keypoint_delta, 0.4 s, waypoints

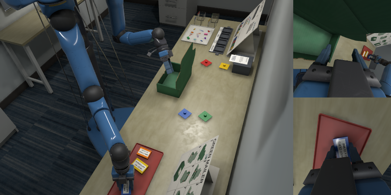R -186 1076 445, 0 97 -24, -100 0 -1, 44. L 60 929 1070, 27 76 -60, -17 -57 -80, 70. Base. Camera 1923, -6 73 68, 100 8 0

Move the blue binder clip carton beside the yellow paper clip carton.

R500474500496500499505500500 L500500500 B500500500
